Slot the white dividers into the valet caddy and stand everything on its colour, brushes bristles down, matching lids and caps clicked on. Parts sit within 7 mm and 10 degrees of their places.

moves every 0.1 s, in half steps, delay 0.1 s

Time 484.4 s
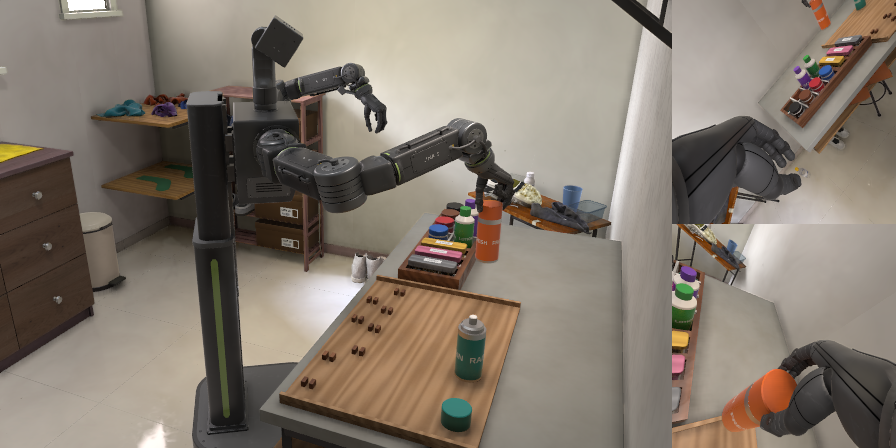C522 R591618583500600500591500541045t512509605i521567605m505568605r492535547l481535543e506593541 L533615755500600500419500558015t513475605i520447605m505446605r491466555l482467550e446592787

R516472643
R516472643
R516472643
R516472643e573472576
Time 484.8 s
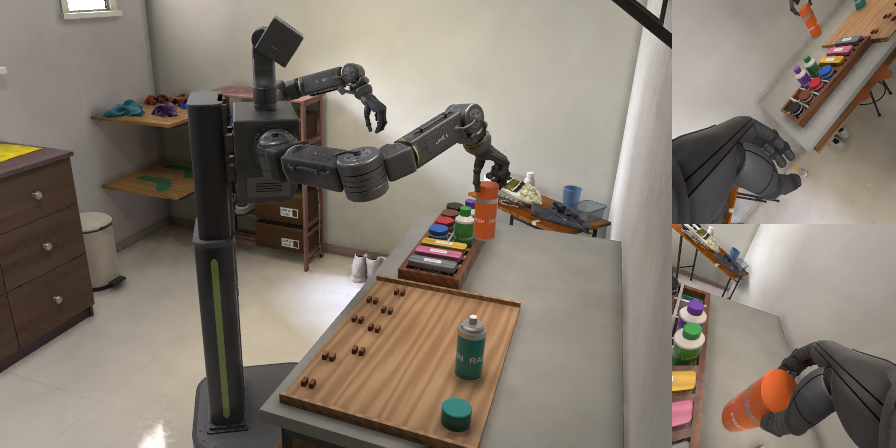C522 R594614603500600500591500541045t512509605i521567605m505568605r492535547l481535543e515591547 L533615755500600500419500558015t513475605i520447605m505446605r491466555l482467550e446592787

R516472643e570468582
R516470643t503524496r500501500e564454589
R516472643e562456599
R516470643e556458604
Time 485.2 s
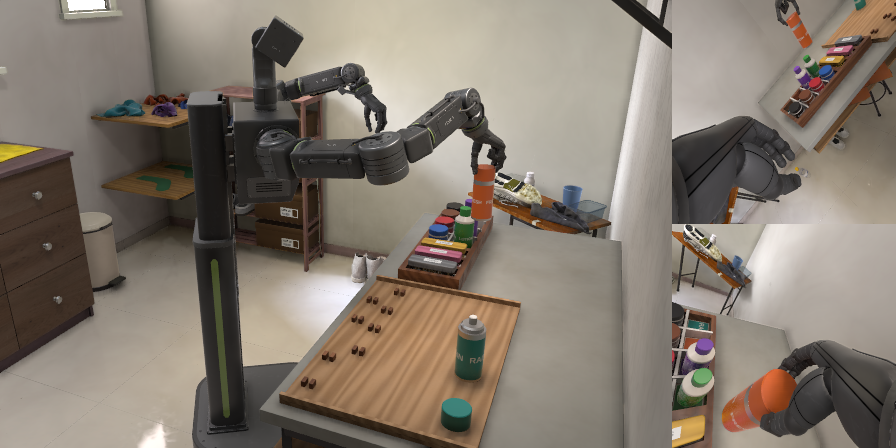C522 R598609629500600500591500541045t512509605i521567605m505567605r492536547l481535543e528584564 L533615755500600500419500558015t513475605i520447605m505446605r491466555l482467550e446592787

R516472643e551458613
R516472643e543456619
R518474642e535458625
R517482640
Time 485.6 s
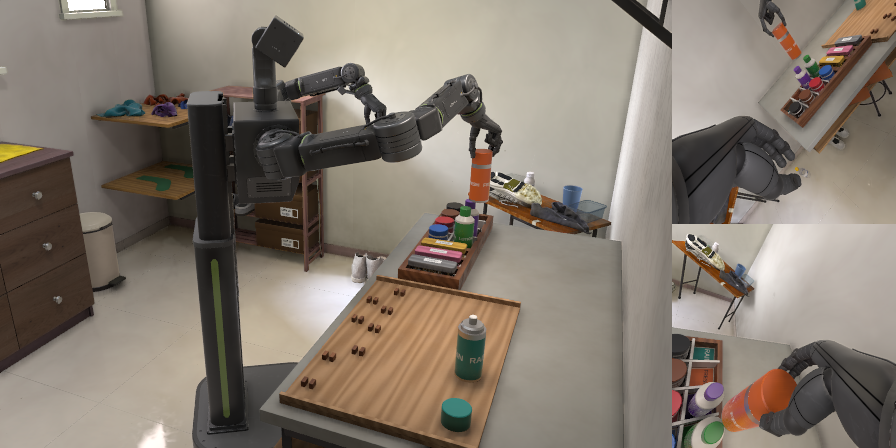C522 R601606649500600500591500541045t513509605i521567605m505567605r492536547l481535543e535579578 L533615755500600500419500558015t513475605i520447605m505446605r491466555l482467550e446592787

R516504632
R513534616
R510566591
R508592558
